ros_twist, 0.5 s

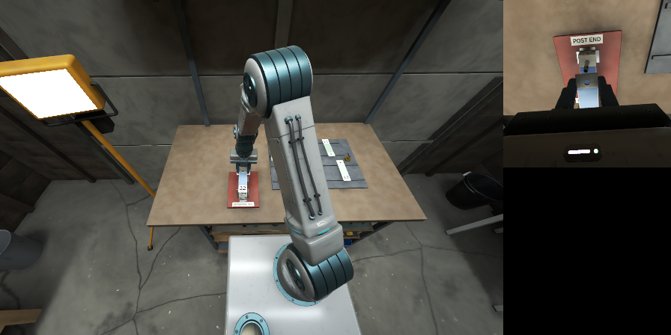R 475 174 118, -5 7 -100, 0 -100 -7, 35. Base. Camera -3 149 795, 59 -2 -81, -3 -100 0

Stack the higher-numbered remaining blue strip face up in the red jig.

twist: {linear: {x: 0.008, y: 0.002, z: -0.003}, angular: {x: 0.00, y: 0.00, z: 0.00}}
gripper: {position: 0.029}
cmd_vel: {linear: {x: 0.000, y: 0.000}, angular: {z: 0.000}}
